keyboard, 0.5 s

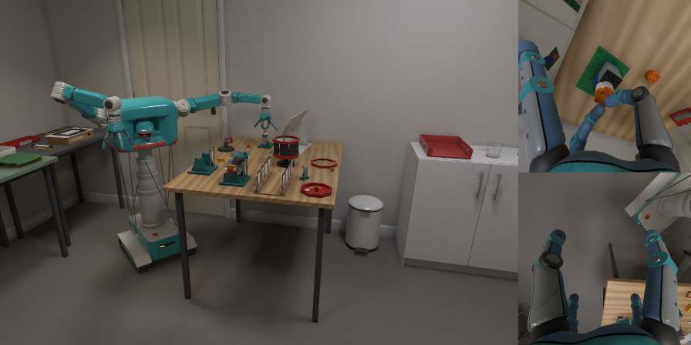R -728 489 1757, 0 100 0, 81 0 59, 126, tips 0 -73 123, 72 0 123, 0 72 123, -72 0 123. L 44 585 2513, 0 100 0, -58 0 -82, 5, tips 0 10 111, 96 0 109, 0 -9 111, -96 0 109. Base. Camera 714, 0 34 94, 100 0 0

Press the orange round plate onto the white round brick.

L> f21
